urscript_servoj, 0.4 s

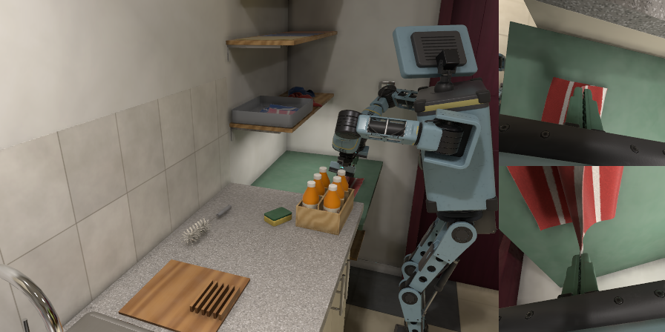R joints 107 42 -125 115 62 -87 -13, 415 -315 898, 15 -49 -86, 99 8 12, 1. L joints 110 7 -124 98 -96 76 0, 426 82 898, 14 33 -93, 99 -4 13, 2. Torso joints 494. Base. Camera 96 1740 1659, 39 -85 -36, -91 -41 -2
servoj([1.8646, 0.7387, -2.1740, 2.0006, 1.0877, -1.5194, -0.2348]) # right
rq_move(253) # right
servoj([1.9200, 0.1260, -2.1582, 1.7081, -1.6785, 1.3322, 0.0075]) # left
rq_move(251) # left
set_torso([0.494])
set_base([0.000, 0.000, 0.0000])

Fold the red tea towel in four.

servoj([1.7121, 0.7840, -2.2048, 2.1533, 0.7337, -1.5566, -0.0488]) # right
rq_move(252) # right
servoj([1.8749, 0.0553, -2.2665, 1.8205, -1.8991, 1.3276, 0.2543]) # left
rq_move(255) # left
set_torso([0.495])
set_base([0.000, 0.000, 0.0001])
